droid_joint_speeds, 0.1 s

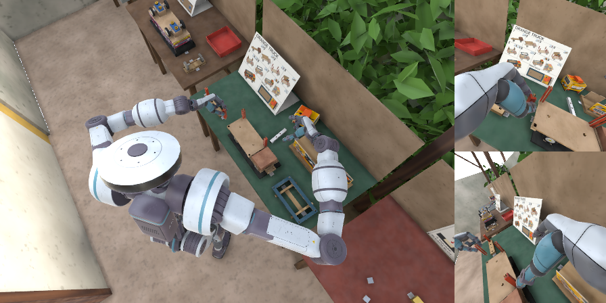R joints -2 68 11 110 107 -45 16, 568 -397 240, 0 76 -64, 100 0 0, 79, tips 21 -10 153, 22 125 154, 8 54 93. L joints 57 48 -65 115 44 -35 80, 624 -14 166, -7 -75 -66, -100 9 0, 1, tips 21 -42 153, 24 -73 155, 9 -56 79. Torso joints 542. Base. Camera -184 -426 1574, 37 20 -91, 30 -95 -9

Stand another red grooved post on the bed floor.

[0.01, 0.00, -0.01, 0.00, 0.00, 0.00, 0.00, 0.33, 0.000, 0.000, 0.000, 0.000, 0.000, 0.000, 0.000, 0.000, 0.000, 0.39, 0.01, -0.39, -0.17, 1.02, 0.28, -0.95, 1.00, 0.000, 0.000, 0.000, 0.000, 0.000, 0.000, 0.000, 0.000, 0.000, 0.000, 0.000, 0.000, 0.00]
